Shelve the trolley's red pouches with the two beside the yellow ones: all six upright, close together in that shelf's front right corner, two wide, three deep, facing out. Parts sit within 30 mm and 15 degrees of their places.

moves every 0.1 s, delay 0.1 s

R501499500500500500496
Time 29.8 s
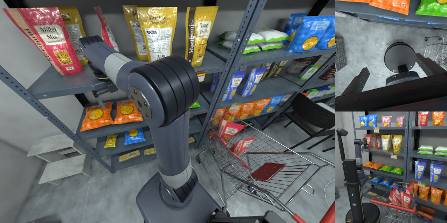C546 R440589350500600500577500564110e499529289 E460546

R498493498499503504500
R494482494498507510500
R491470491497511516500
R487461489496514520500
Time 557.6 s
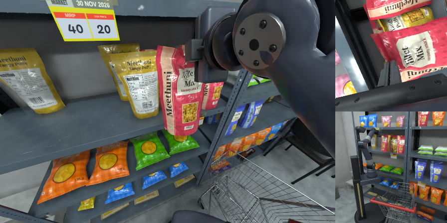C537 R514517333483531594506595470002e566538216 E513538

hold
hold
hold
hold
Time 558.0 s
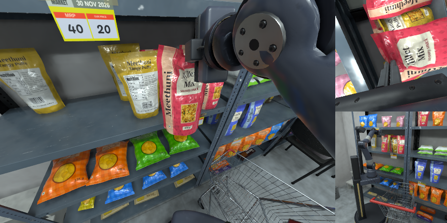C537 R514517333483531594506595470002e566538216 E513538

hold
hold
hold
hold
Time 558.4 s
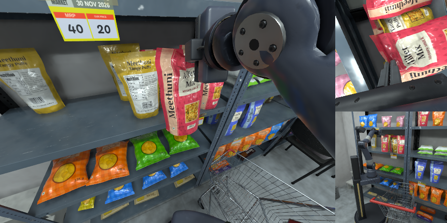C537 R514517333483531594506595470002e566538216 E513538

hold
hold
hold
hold
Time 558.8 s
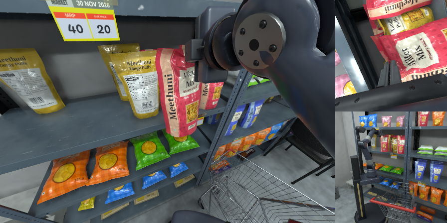C537 R514517333483531594506595470002e566538216 E513538

hold
hold
hold
hold
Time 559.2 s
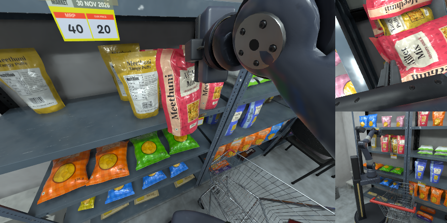C537 R514517333483531594506595470002e566538216 E513538

hold
hold
hold
hold
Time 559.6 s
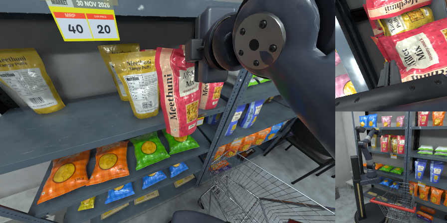C537 R514517333483531594506595470002e566538216 E513538

hold
hold
R500500502500501501500
R500501505
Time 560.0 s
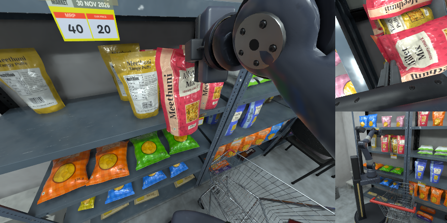C537 R514517334484531594505595470002e566538217 E513538

R499502510500502500500
R498504514501504500500
R497505518501505501500
R496505522500504501500
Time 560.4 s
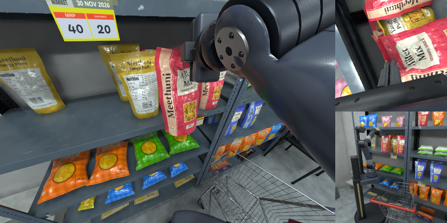C537 R512519340488531594504595469002e563536221 E513538

R494502525501503500500
R491500527501501500500
R489499528
R490499528
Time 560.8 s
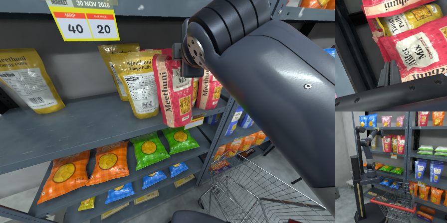C537 R509520350490531595503595469002e558533226 E513538

R491499526
R492499522
R494499518
R496499514
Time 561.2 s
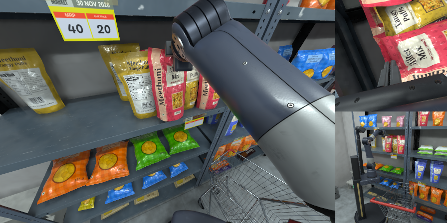C537 R505520361490531595503595469002e552530235 E513538

R497498510
R498498507
R499499504
R500500502
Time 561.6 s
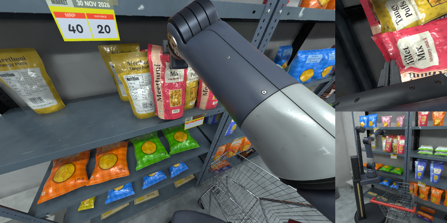C537 R503520365490531595503595469002e549530240 E513538

hold
hold
hold
hold
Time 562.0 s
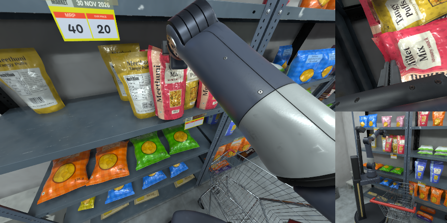C537 R503520365490531595503595469002e549529240 E513538

hold
R502498499
hold
hold
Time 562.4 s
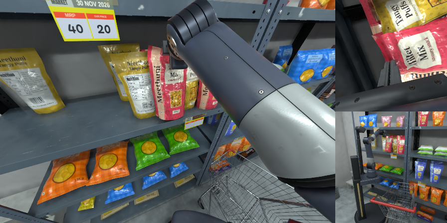C537 R503520365490531595503595469002e549529240 E513538

hold
hold
hold
R501501500
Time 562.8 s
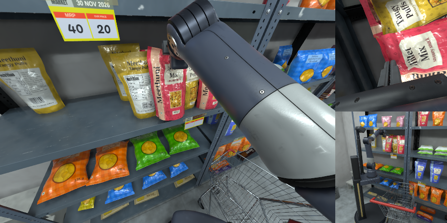C537 R503520365490531595503595469002e549529240 E513538

R501503500
R501504499
R501504499
R501505500
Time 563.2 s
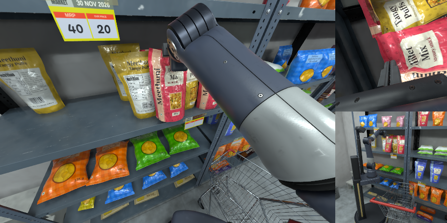C537 R503522365490531595503595469002e549530240 E513538

R501505500
R501504500
R501504499
R501505499
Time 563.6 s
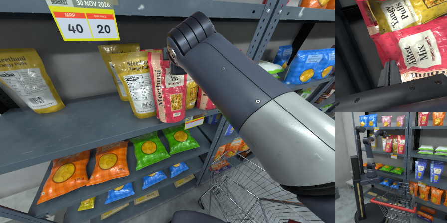C537 R503524365490531595503595469002e549530239 E513538

R501505500
R501505500
R501505500
R501498500
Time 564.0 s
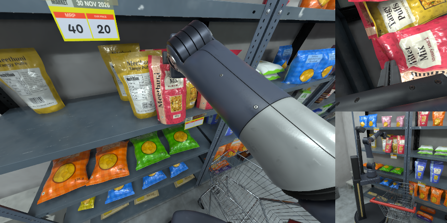C537 R503527365490531595503595470002e550530238 E513538

hold
hold
hold
hold
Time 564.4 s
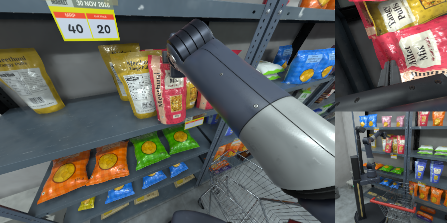C537 R503526365490531595503595469002e550530238 E513538

hold
hold
hold
hold
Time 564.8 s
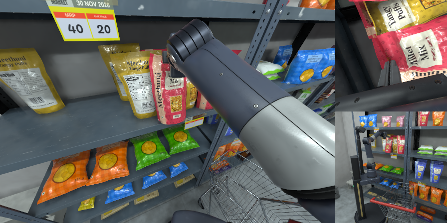C537 R503526365490531595503595469002e550530238 E513538

hold
hold
hold
hold
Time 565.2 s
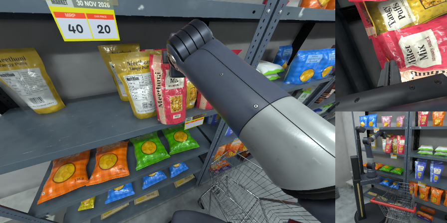C537 R503526365490531595503595469002e550530238 E513538

hold
hold
hold
hold
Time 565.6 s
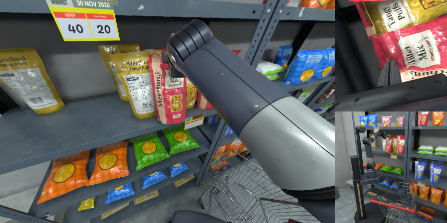C537 R503526365490531595503595469002e550530238 E513538

hold
hold
hold
hold
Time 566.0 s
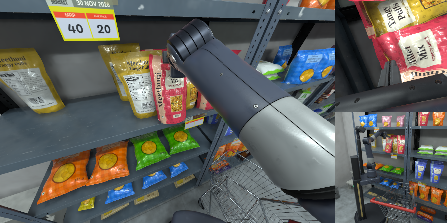C537 R503526365490531595503595469002e550530238 E513538

hold
hold
hold
hold
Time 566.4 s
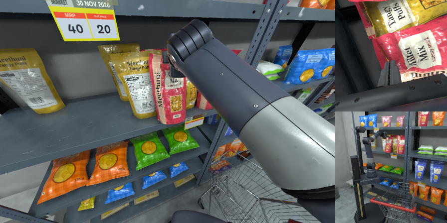C537 R503526365490531595503595469002e550530238 E513538

hold
hold
hold
hold
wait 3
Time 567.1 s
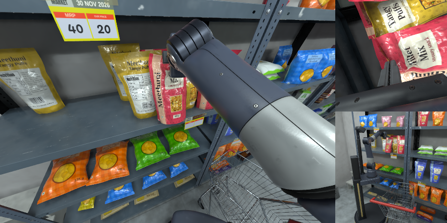C537 R503526365490531595503595469002e550530238 E513538

hold
hold
hold
hold
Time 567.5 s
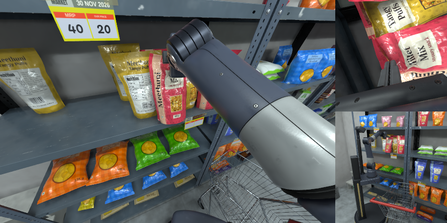C537 R503526365490531595503595469002e550530238 E513538

hold
hold
hold
hold
hold
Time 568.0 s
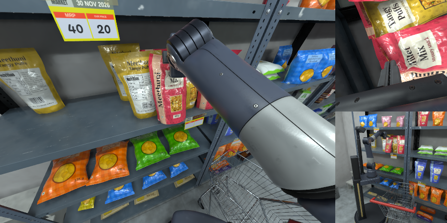C537 R503526365490531595503595469002e550530238 E513538

hold
hold
hold
hold
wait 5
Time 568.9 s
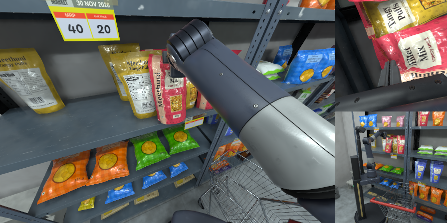C537 R503526365490531595503595469002e550530238 E513538

hold
hold
hold
hold
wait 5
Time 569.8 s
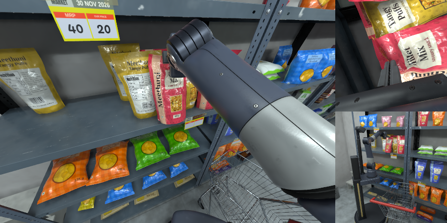C537 R503526365490531595503595469002e550530238 E513538

hold
hold
hold
hold
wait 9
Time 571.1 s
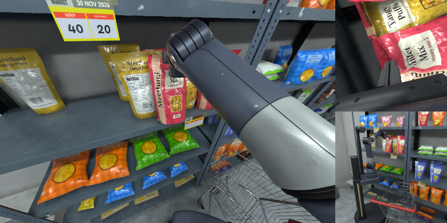C537 R503526365490531595503595469002e550530238 E513538

hold
hold
hold
hold
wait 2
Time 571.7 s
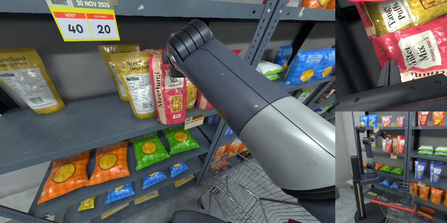C537 R503526365490531595503595469002e550530238 E513538

hold
hold
hold
hold
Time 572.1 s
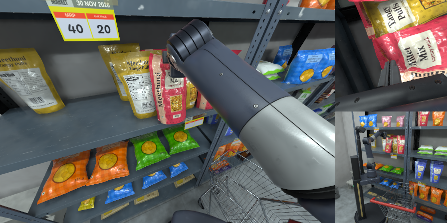C537 R503526365490531595503595469002e550530238 E513538

hold
hold
hold
hold
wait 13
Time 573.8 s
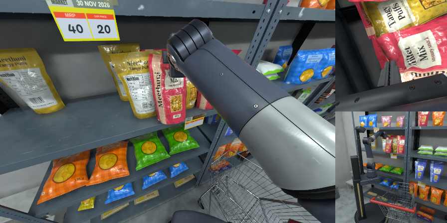C537 R503526365490531595503595469002e550530238 E513538

hold
hold
hold
hold
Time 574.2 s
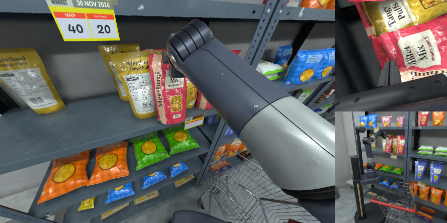C537 R503526365490531595503595469002e550530238 E513538

hold
hold
hold
hold
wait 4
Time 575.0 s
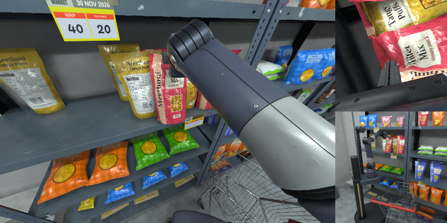C537 R503526365490531595503595469002e550530238 E513538

hold
hold
hold
hold
hold
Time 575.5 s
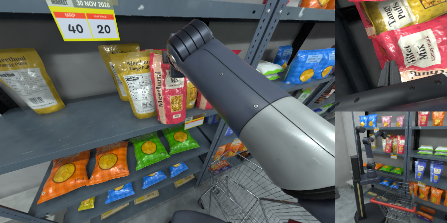C537 R503526365490531595503595469002e550530238 E513538

hold
hold
hold
hold
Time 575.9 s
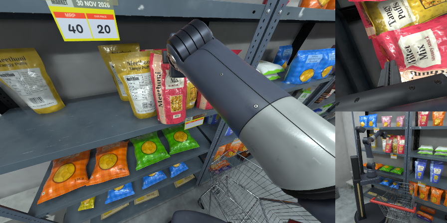C537 R503526365490531595503595469002e550530238 E513538

hold
hold
hold
hold
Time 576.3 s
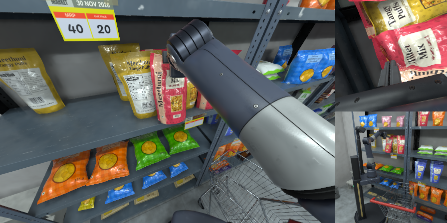C537 R503526365490531595503595469002e550530238 E513538

hold
hold
hold
hold
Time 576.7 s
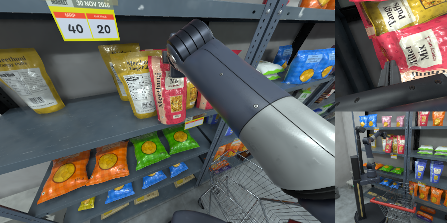C537 R503526365490531595503595469002e550530238 E513538

hold
hold
hold
hold
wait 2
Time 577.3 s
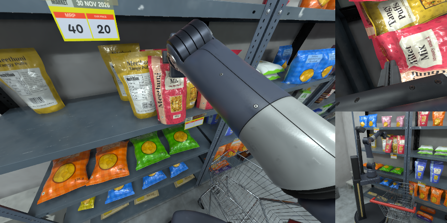C537 R503526365490531595503595469002e550530238 E513538

hold
hold
hold
hold
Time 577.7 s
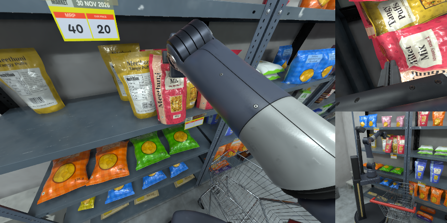C537 R503526365490531595503595470002e550530238 E513538

hold
hold
hold
hold
hold
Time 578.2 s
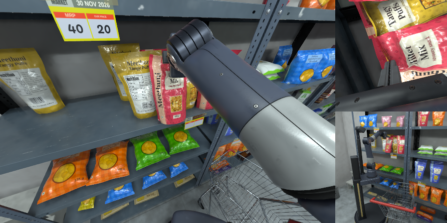C537 R503526365490531595503595469002e550530238 E513538

hold
hold
hold
hold
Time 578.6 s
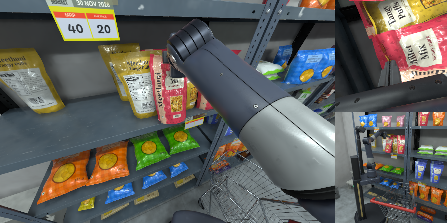C537 R503526365490531595503595469002e550530238 E513538

hold
hold
hold
hold
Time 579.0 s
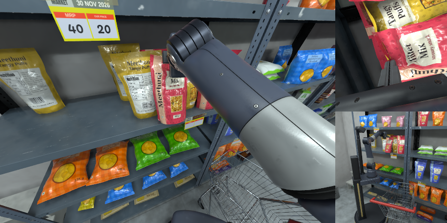C537 R503526365490531595503595470001e550530238 E513538

hold
hold
hold
hold
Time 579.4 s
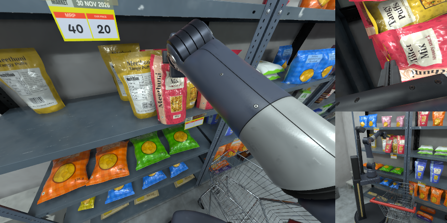C537 R503526365490531595503595470002e550530238 E513538

R501497499
R502494498500499500500
R503492498500498500500
R503491498500497500500
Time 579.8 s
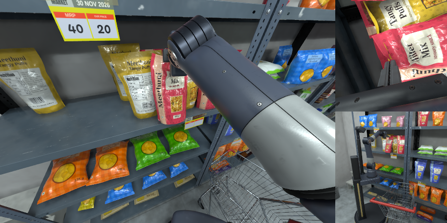C537 R503525365489531595503595469002e550530238 E513538

R503491498500496500500
R503492498500496500500
R503493498500495500500
R503493498501495500500
